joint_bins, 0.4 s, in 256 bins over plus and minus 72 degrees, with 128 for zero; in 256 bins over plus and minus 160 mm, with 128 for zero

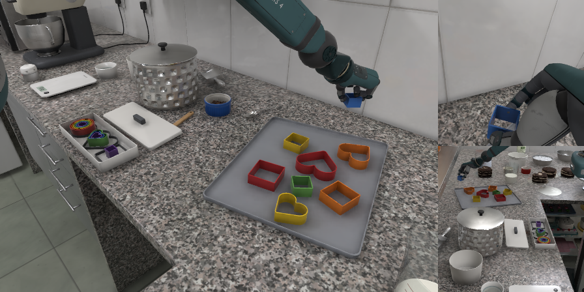R joints 8 83 46 -1 42, 868 -75 143, 39 35 -85, 76 -64 9, 18, tips 16 24 124, 15 69 126, 7 44 68. Torso joints 896. Base. Camera 190 -519 498, 43 71 -56, 84 -53 -3

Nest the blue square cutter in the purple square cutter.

126 118 153 113 128 7 128 128 128 128 128 128 128 128 128 128 128 128 128
